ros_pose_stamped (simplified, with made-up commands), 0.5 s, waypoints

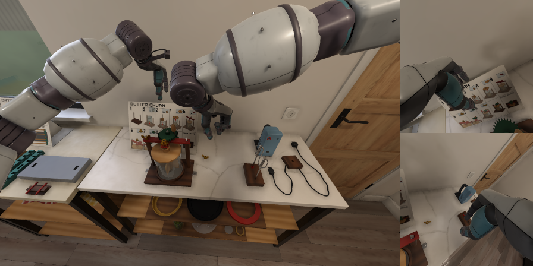R 561 -27 317, 0 0 -100, 55 -84 0, 10, tips 21 36 154, 23 80 155, 9 54 93. L 773 224 380, 0 0 -100, -100 -3 0, 48, tips 21 -18 156, 31 -101 158, 8 -72 143. Base. Head 4 41. Camera 140 5 676, 76 5 -65, 6 -100 0
right_pose: {position: {x: 0.5605, y: -0.0275, z: 0.3167}, orientation: {x: -0.958, y: -0.287, z: -0.002, w: 0.001}}
right_gripper: {position: 0.0103}
right_thumb: {thumb_x: 0.0212, thumb_y: 0.0361, thumb_z: 0.1536}
right_index: {index_x: 0.0234, index_y: 0.0796, index_z: 0.1546}
right_middle: {middle_x: 0.0087, middle_y: 0.0541, middle_z: 0.0932}
left_pose: {position: {x: 0.7731, y: 0.2245, z: 0.3800}, orientation: {x: 0.718, y: -0.697, z: -0.001, w: 0.000}}
left_gripper: {position: 0.0478}
left_thumb: {thumb_x: 0.0208, thumb_y: -0.0183, thumb_z: 0.1555}
left_index: {index_x: 0.0312, index_y: -0.1011, index_z: 0.1575}
left_middle: {middle_x: 0.0078, middle_y: -0.0718, middle_z: 0.1434}
base: {forward: 0.0000, left: 0.0000, turn_left: 0.000}
head: {pan: 0.061, tilt: 0.710}

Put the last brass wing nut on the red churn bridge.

right_gripper: {position: 0.0104}
right_thumb: {thumb_x: 0.0219, thumb_y: 0.0365, thumb_z: 0.1529}
right_index: {index_x: 0.0233, index_y: 0.0797, index_z: 0.1546}
right_middle: {middle_x: 0.0087, middle_y: 0.0541, middle_z: 0.0934}
left_pose: {position: {x: 0.7728, y: 0.2246, z: 0.3799}, orientation: {x: 0.718, y: -0.697, z: -0.001, w: 0.000}}
left_gripper: {position: 0.0852}
left_thumb: {thumb_x: 0.0217, thumb_y: 0.0138, thumb_z: 0.1521}
left_index: {index_x: 0.0223, index_y: -0.1298, index_z: 0.1529}
left_middle: {middle_x: 0.0086, middle_y: -0.0539, middle_z: 0.0939}
base: {forward: 0.0000, left: 0.0002, turn_left: 0.000}
